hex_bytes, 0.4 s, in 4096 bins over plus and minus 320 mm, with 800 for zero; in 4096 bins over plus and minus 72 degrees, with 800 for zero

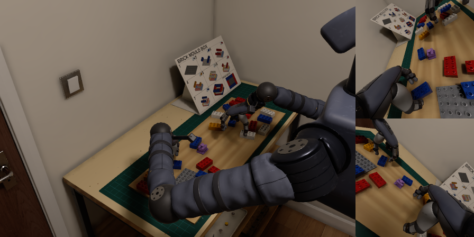R 202 745 1037, 0 100 0, -85 0 52, 75, tips 15 2 124, 24 91 125, 6 92 125, -10 40 66, -22 39 60. L -49 801 940, 0 100 0, -15 0 -99, 48, tips 15 -15 124, 24 -78 125, 6 -78 125, -10 -40 66, -21 -39 59. Camera 852, -2 55 84, 100 4 0

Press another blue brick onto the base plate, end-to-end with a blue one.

80080080080080080036A8008008008008008008008008008008008008008008007FF80286280080080099B7FF7DE800800821800800820800800800800800800800
